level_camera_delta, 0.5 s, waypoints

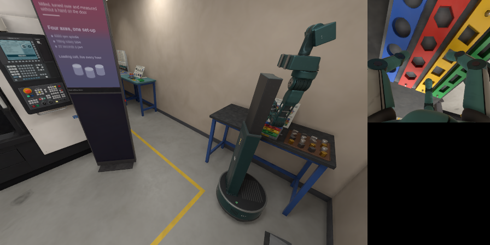R 945 691 1289, 0 100 1, -70 0 -72, 86, tips 0 -54 152, 44 25 152, -43 25 153. Base. Camera 775, 2 50 87, 100 -4 0

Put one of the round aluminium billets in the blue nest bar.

R511496492500506500480t500514500i490494500m511494500 B500500500
